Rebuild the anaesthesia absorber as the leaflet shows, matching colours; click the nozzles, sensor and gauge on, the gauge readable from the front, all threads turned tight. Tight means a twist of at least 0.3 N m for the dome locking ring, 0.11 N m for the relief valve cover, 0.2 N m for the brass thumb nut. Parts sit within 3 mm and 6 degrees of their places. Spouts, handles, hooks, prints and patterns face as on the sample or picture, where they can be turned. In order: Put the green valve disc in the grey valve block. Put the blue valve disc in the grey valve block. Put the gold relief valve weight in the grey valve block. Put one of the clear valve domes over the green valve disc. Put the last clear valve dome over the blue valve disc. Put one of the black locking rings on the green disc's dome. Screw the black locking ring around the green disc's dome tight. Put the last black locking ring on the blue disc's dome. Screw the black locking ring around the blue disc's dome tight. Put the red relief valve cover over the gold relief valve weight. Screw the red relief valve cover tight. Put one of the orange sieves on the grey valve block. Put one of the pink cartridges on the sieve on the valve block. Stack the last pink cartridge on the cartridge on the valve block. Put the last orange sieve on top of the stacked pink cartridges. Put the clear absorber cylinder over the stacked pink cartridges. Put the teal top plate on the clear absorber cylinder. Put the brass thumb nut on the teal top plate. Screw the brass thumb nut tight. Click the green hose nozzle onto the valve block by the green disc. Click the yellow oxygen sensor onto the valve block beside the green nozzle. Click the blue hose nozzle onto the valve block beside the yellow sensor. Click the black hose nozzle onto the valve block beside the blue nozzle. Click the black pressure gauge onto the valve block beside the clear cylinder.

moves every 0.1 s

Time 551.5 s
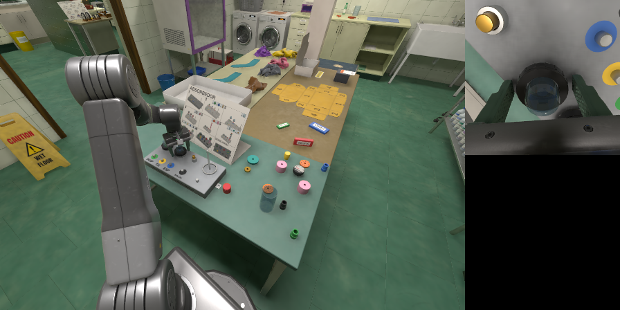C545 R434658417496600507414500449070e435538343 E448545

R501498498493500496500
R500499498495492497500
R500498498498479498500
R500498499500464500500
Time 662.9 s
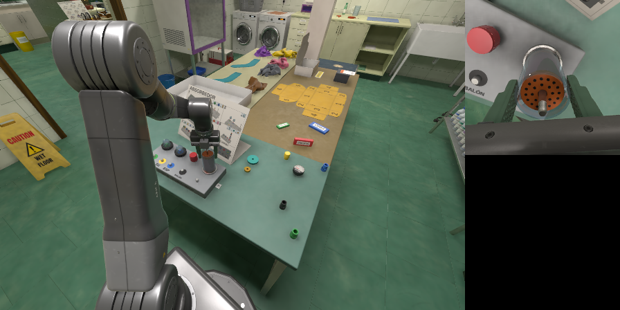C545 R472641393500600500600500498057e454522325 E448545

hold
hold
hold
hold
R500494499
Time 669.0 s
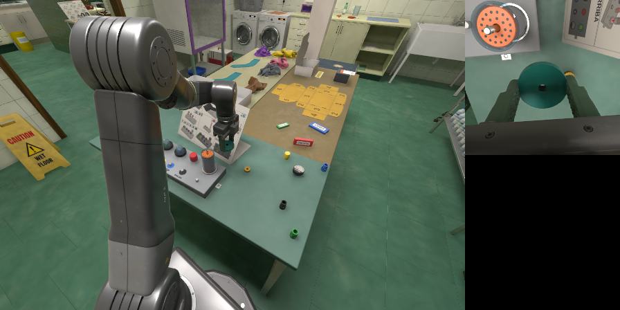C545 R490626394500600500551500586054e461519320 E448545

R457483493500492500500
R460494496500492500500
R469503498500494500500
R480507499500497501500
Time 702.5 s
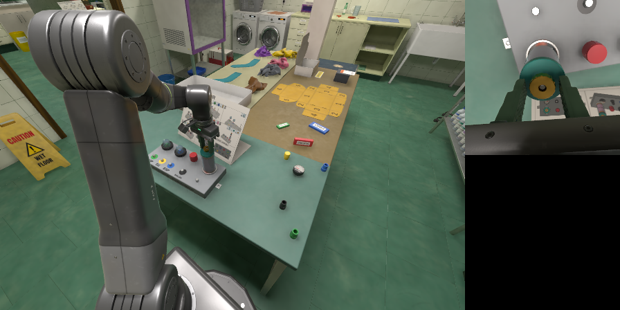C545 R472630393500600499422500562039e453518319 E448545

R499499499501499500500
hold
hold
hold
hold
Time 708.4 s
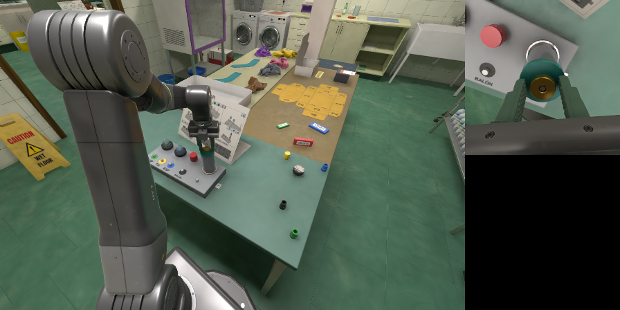C545 R472630393500600500600500507039e453518319 E448545

R500499499501444500500
R499499499501444500500
R499499499500443500500
R500500499500443500500
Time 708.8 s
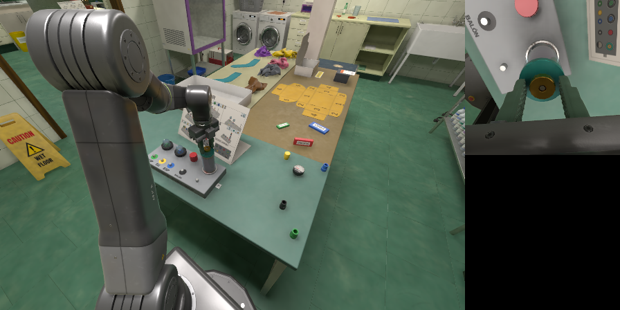C545 R472630393500600500562500578039e453518319 E448545

R500500499500444500500
R500499498500444500500
R500499499500444500500
R500499499500444500500
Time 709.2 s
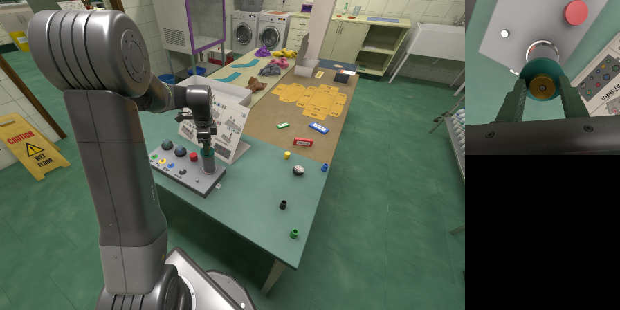C545 R472630393499600500484500599039e454518319 E448545

R500500499500445500500
R499499499501453500500
R499499499501463500461
R500499499500479500500
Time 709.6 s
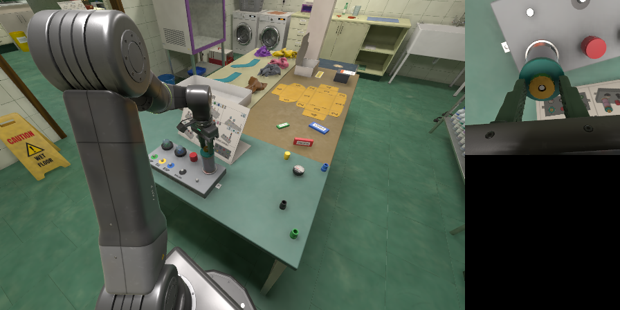C545 R472630393500600500425500566039e453518319 E448545

R500500499500492500500
hold
hold
hold
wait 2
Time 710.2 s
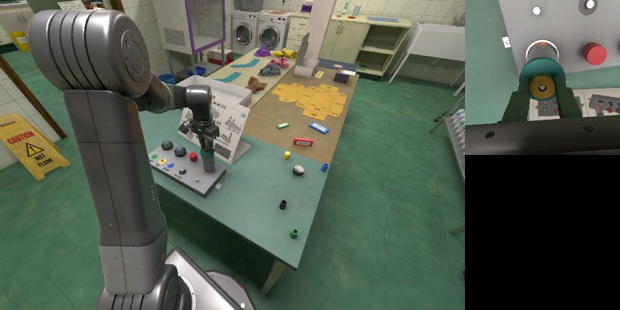C545 R472630393500600500420500560029e453518319 E448545

R499499499500515500500
R499499499500530500500
R499499499500543500500
R499499499500552500500
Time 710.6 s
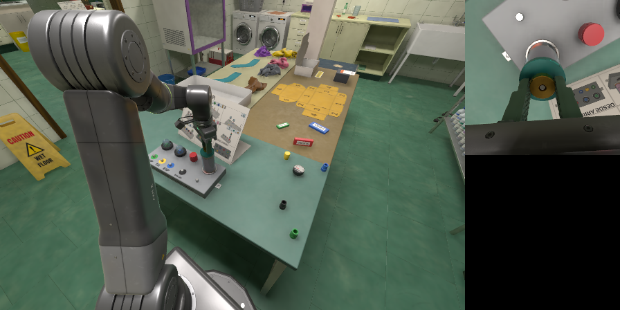C545 R472630393500600500457500590029e453518319 E448545

R499499499500556500500
R499499499500556500500
R499499499500556500500
R499499499500557500500
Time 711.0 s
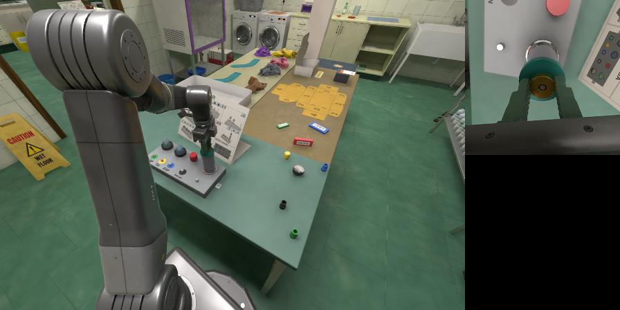C545 R472630392500600500537500593029e453518319 E448545

R499499499500557500500
R499499500500557500500
R499499500500556500500
R499499500500556500500
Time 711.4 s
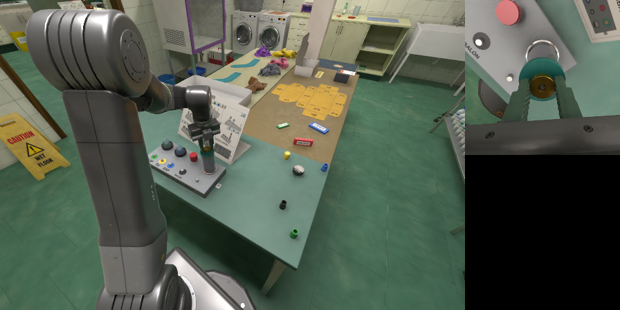C545 R472630393500600500594500535029e453518319 E448545

R499499500500556500500
R500500499500557500500
R500500498500557500500
R500500498500557500500
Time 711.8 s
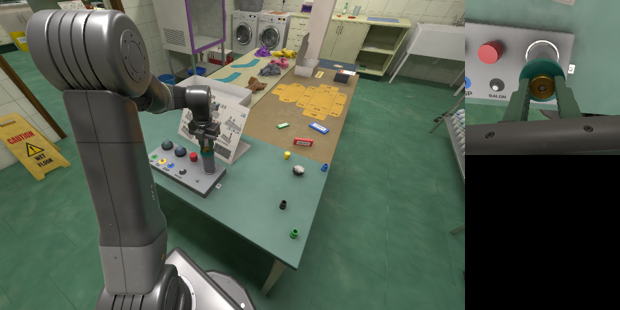C545 R472630393500600500593500464028e453518319 E448545

R499500499500557500500
R500500499500557500500
R500500499500557500500
R500499499500557500500
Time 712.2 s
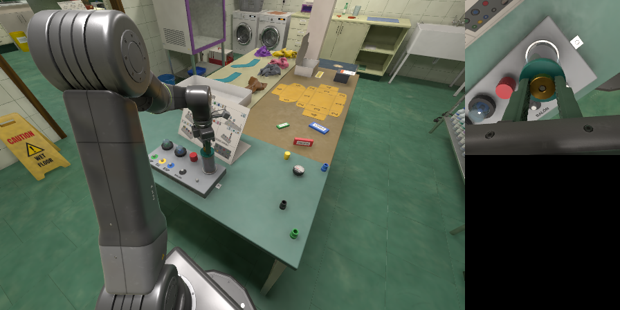C545 R472631393500600500527500404030e453518319 E448545

R499499499500558500500
R500499499500558500500
R500500499500557499500
R500500499500556499500
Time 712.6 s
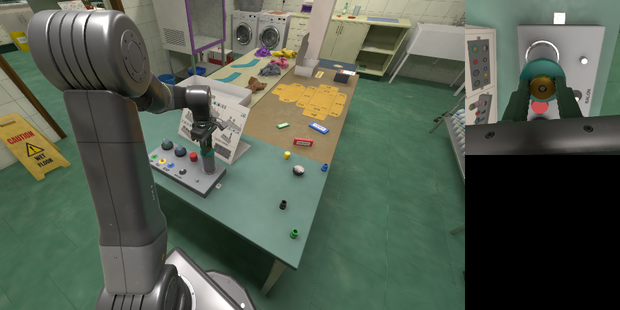C545 R472631393501600500447500415030e453518319 E448545

R499500499500557500500
R500499499500556500500
R500499499500548500500
R500499499500537500500
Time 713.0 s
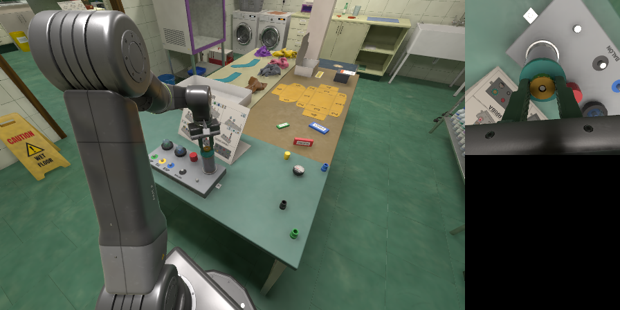C545 R472631393500600499404500473030e453518319 E448545

R500499499500522500500
hold
hold
hold
R500500499501501500510
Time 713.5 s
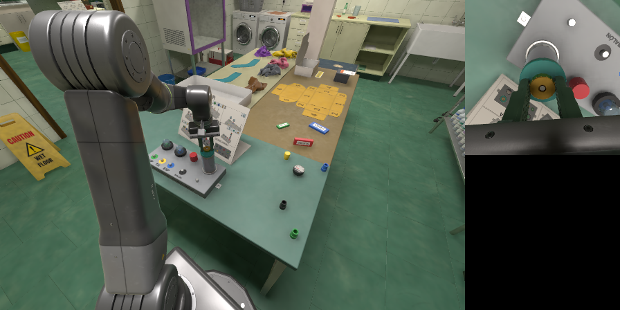C545 R472631393500600499401500485029e453518319 E448545

hold
hold
hold
hold
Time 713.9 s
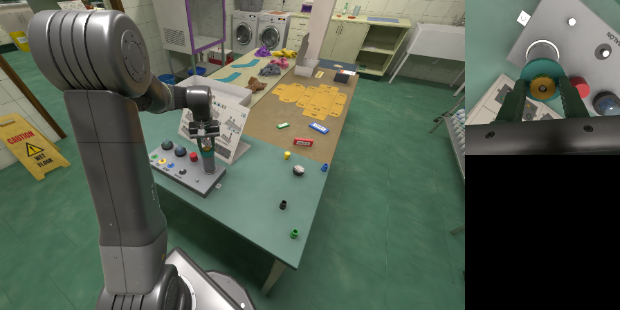C545 R472631393500600500401500486039e454518319 E448545

R499499499
R499499499500489500500
R500499499500469500500
R500499499500454500500
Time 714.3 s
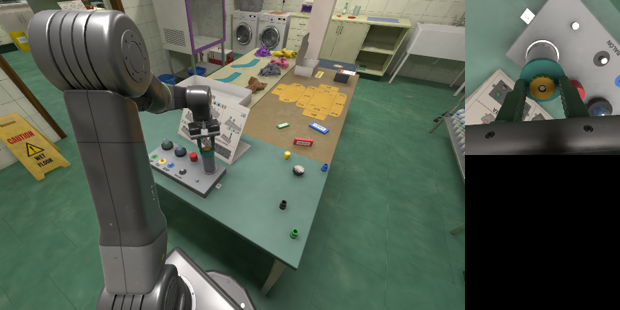C545 R472631393500600500406500466039e453518319 E448545

R500499499500447500500
R500499499500445500500
R500499499500444500500
R499500499500445500500
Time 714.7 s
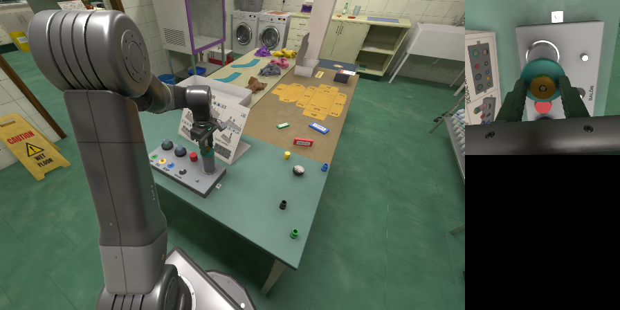C545 R472631393500600500459500409039e453518319 E448545

R499500499500447500500
R500499499500460500461
R500499499500481500500
hold
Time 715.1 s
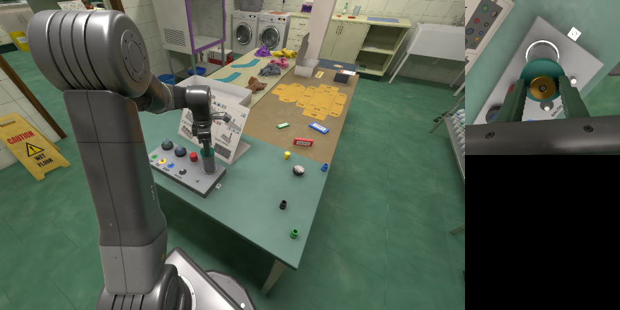C545 R472631393500600500514500401039e453518319 E448545

hold
hold
hold
R500499499500509500500
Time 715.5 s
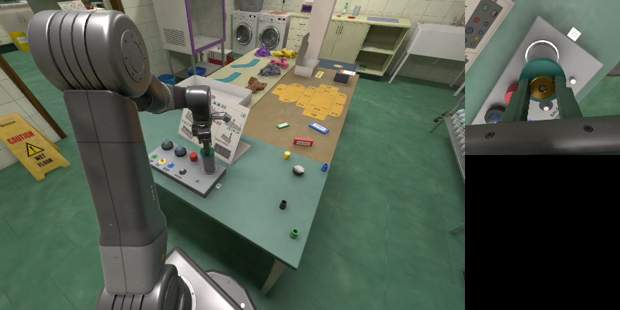C545 R472631393500600500514500401029e453518319 E448545

R500499499500525500500
R500499499500536500500
R499499499501540500500
R499500499501541500500
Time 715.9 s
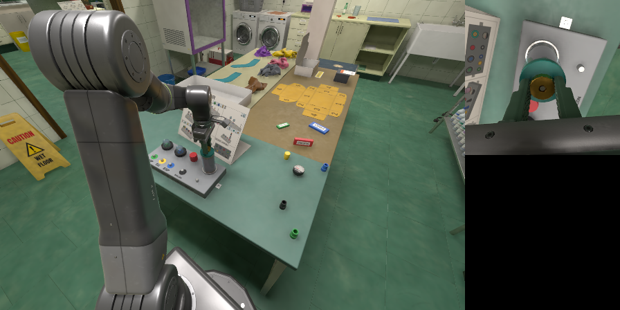C545 R472631393500600499476499403028e453518319 E448545

R500500499500541500500
R500499499500533500500
R500499499500517500500
hold
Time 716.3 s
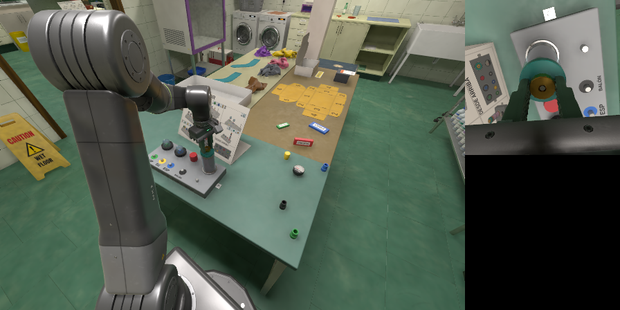C545 R472631393500600500432500427029e453518319 E448545

hold
R500499499500522500500
R500499499500540500500
R500499499500530500500
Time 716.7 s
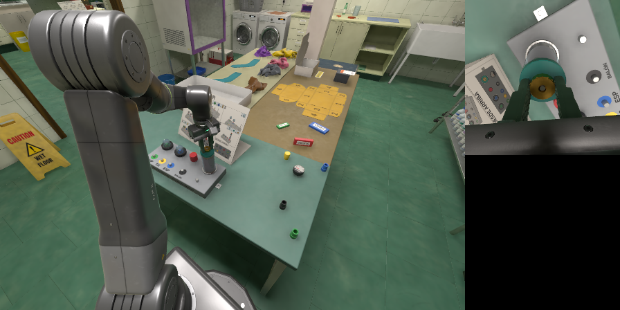C545 R472631393500600500413500450028e454518319 E448545

hold
R500500499500502500500
hold
R500500499500501500511
hold
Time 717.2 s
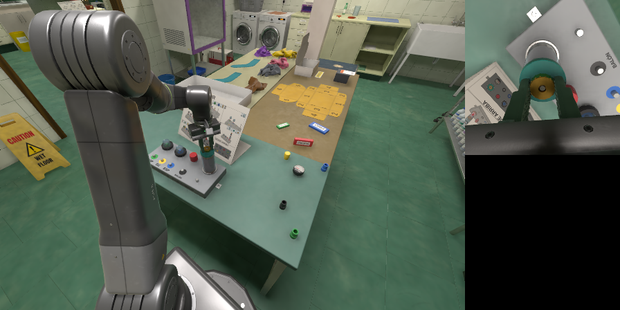C545 R472631393500600499409500458028e454518319 E448545

hold
hold
R499499499500497499500
R499499499500479500500
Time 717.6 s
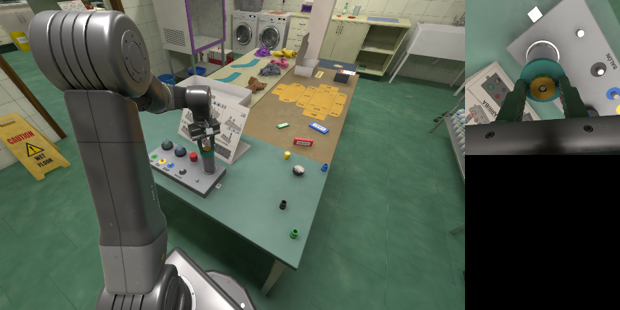C545 R472631393500600499410500456039e453518319 E448545

R499499499500459500500
R500499499500449500500
R500499499500451500461
R500499499500469500500
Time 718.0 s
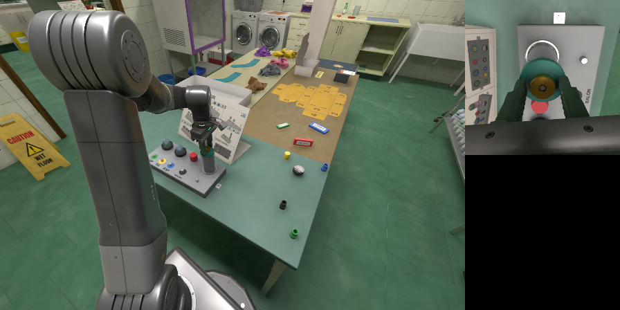C545 R472631393500600499461500408039e453518319 E448545

R500499499500488500500
hold
hold
hold
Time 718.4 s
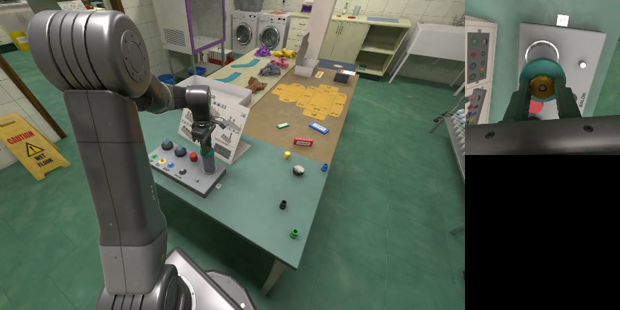C545 R472631393500600499465499406028e453518319 E448545

R500500499501504500500
R500500499501522500500
R500500499500538500500
R500500499500530500500
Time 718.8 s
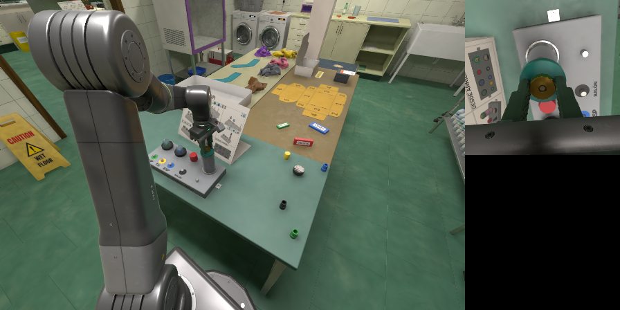C545 R472631393500600499437500423030e453518319 E448545

R500499499500513500500
hold
hold
R499499499500521500500
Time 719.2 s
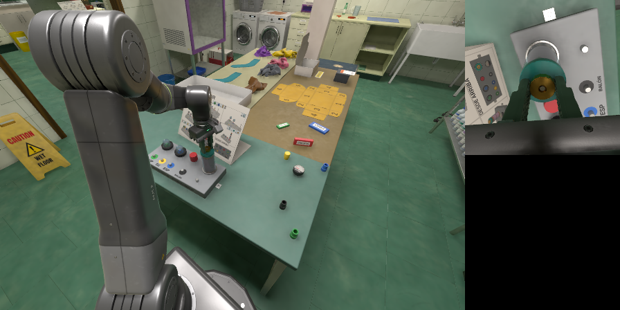C545 R472631392500600499433500426029e453518319 E448545

R499499499500539500500
R500499499500530500500
R500499499500511500500
hold
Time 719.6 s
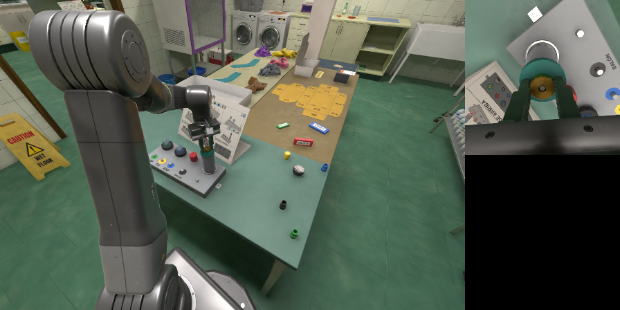C545 R472631393500600499410500456027e453518319 E448545

hold
R500500499500501500516
hold
hold
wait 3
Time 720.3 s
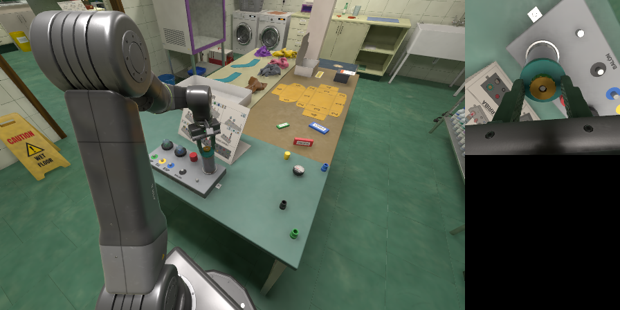C545 R472631393500600499410500456043e453519320 E448545

R500497499501501500496
R500490498
R503482495500499500500
R513480487500493500500
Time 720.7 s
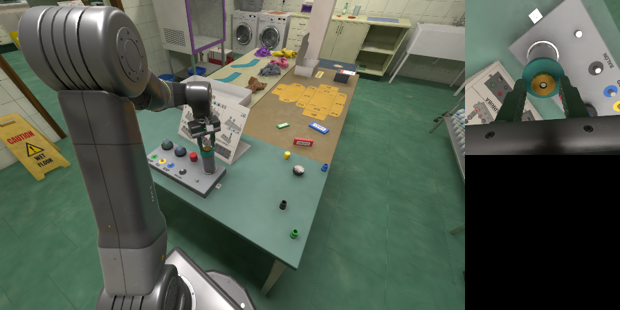C545 R473626391500600500411500455039e454517317 E448545

R525484478500487500500
R533496470500483500500
R537508467500481500500
R538515466500481500500
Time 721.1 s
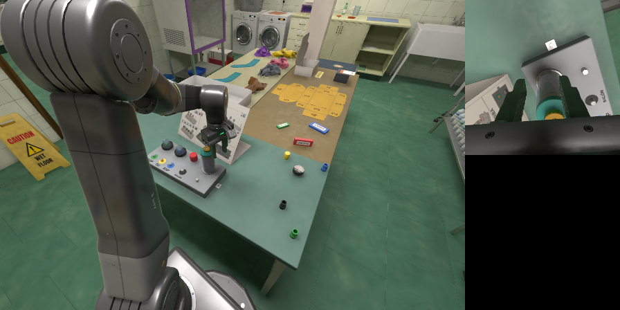C545 R487626379500600500425500434039e458514310 E448545

R538517465500481499500
R537517465500480499500
R537516466500480500500
R538516466500480500500
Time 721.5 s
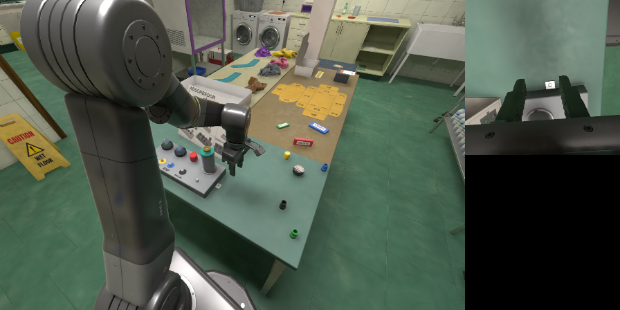C545 R501633366500600500444500417039e465513307 E448545

R538517466500480499500
R538517466500480499500
R538516466499480499500
R537516466499480500500
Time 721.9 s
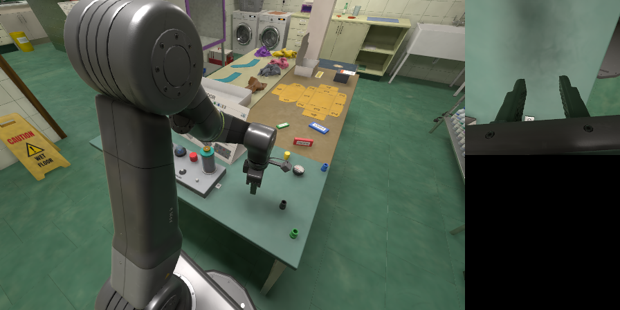C545 R520641350500600500474500403039e473514306 E448545

R537517466500480500500
R538517466500480499500
R538517466500480499500
R537516466500480499500
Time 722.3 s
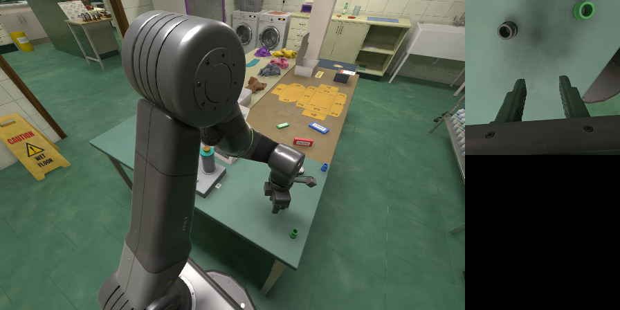C545 R536648336500600500503500400039e485517305 E448545

R537517466500480499500
R535517469499481499500
R531516472499483500500
R522515480500487500500
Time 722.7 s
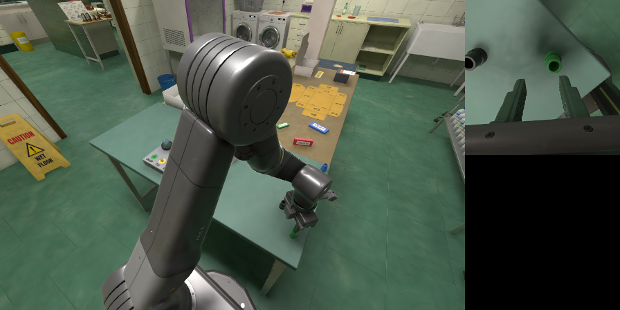C544 R551656323499600500529500404039e497522304 E448545

R514513487500492499500
R506507494500496499500
hold
hold
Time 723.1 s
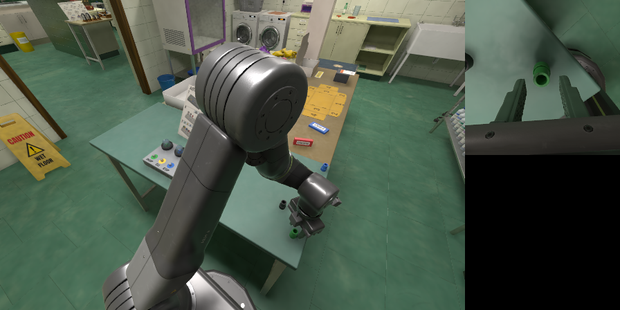C544 R553659321500600500534500406039e502524304 E448545

hold
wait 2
R498500501
hold
hold
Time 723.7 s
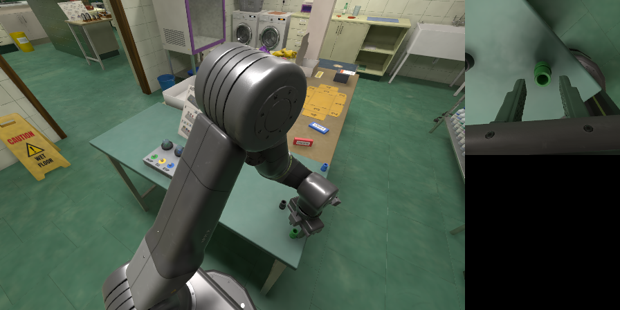C544 R553659321500600500534500406039e502525304 E448545

hold
R499507500
R499516500
R499520500
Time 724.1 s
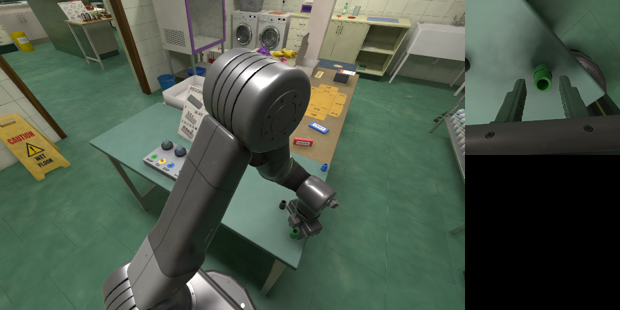C544 R553663321500600500534500406039e504526305 E448545

R499518500
R498511499
hold
hold
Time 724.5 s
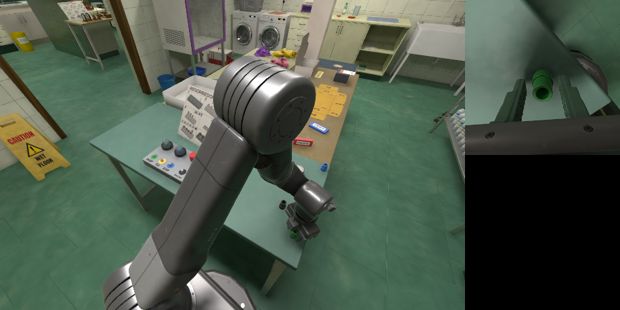C544 R553667321500600500534500406039e507529307 E448545

R499499500500500500461
hold
hold
hold
hold
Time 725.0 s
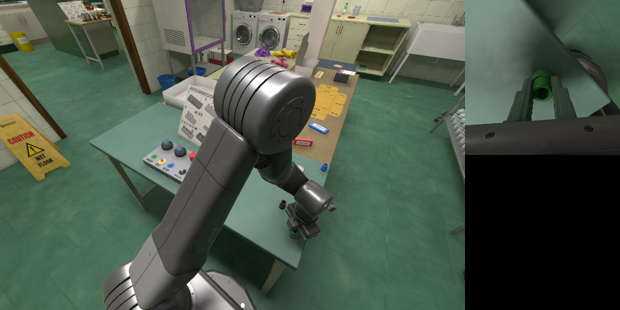C544 R553667321500600500534500406021e507529307 E448545

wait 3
R496491501
R492483504500499500500
R480479511500496499500
R468480519500493500500
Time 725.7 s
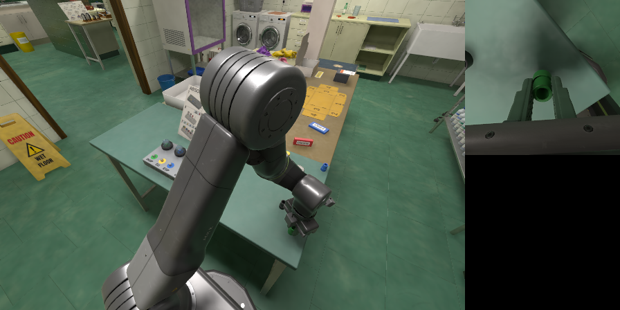C544 R549662323500600500536500407021e501525306 E448545

R458483525500490500500
R454487527500490500500
R453488528500490500500
R453488528500490501500
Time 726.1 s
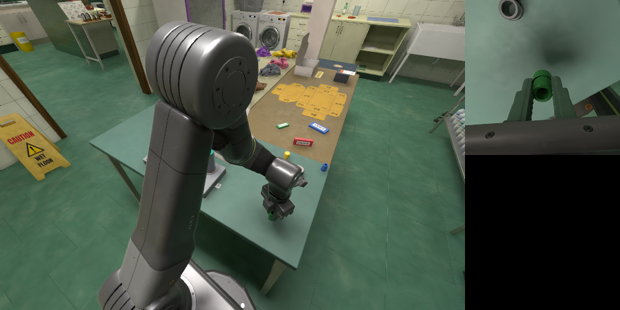C545 R531655334501600500549499413021e487519308 E448545

R452489527500489501500
R452489528500489500500
R452488528501490500500
R453488528501490501500
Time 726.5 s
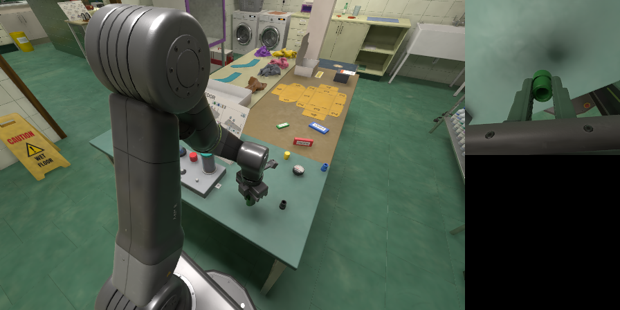C545 R511651346501600500562499422021e473516309 E448545

R453489528500490501500
R453489528500490501500
R452488528500490500500
R453488528501489500500
